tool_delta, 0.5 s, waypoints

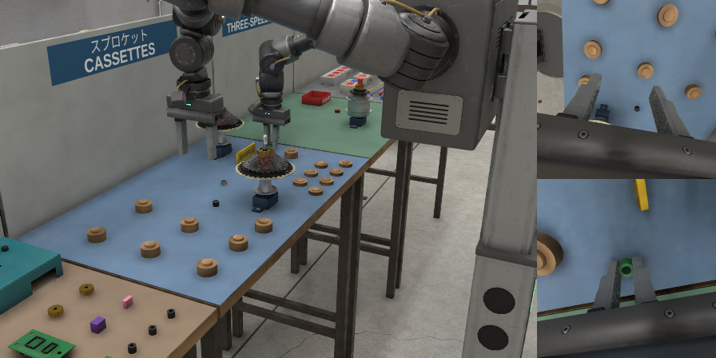R 7 632 1831, 0 100 0, -89 0 46, 16. L -150 431 1206, 0 100 0, -89 0 46, 60. Base. Camera 648, 0 38 93, 100 0 0

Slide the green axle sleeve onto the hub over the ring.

R554475439500500500484 L500500500
